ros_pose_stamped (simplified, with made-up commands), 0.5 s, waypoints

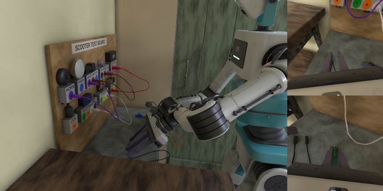R 564 1 758, 64 20 -74, 30 -95 0, 21. L 542 165 810, 73 16 -67, 36 -92 17, 22. Base. Camera 372 908 1320, 15 -93 -33, -98 -17 3
right_pose: {position: {x: 0.5641, y: 0.0006, z: 0.7581}, orientation: {x: -0.922, y: -0.140, z: -0.356, w: 0.056}}
right_gripper: {position: 0.0210}
left_pose: {position: {x: 0.5421, y: 0.1651, z: 0.8101}, orientation: {x: 0.890, y: 0.202, z: 0.409, w: 0.000}}
left_gripper: {position: 0.0223}
base: {forward: 0.0000, left: 0.0000, turn_left: 0.000}

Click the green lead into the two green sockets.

right_pose: {position: {x: 0.5631, y: -0.0002, z: 0.7552}, orientation: {x: -0.923, y: -0.141, z: -0.353, w: 0.055}}
right_gripper: {position: 0.0000}
left_pose: {position: {x: 0.5422, y: 0.1650, z: 0.8102}, orientation: {x: 0.890, y: 0.200, z: 0.410, w: 0.000}}
base: {forward: 0.0000, left: -0.0001, turn_left: 0.000}
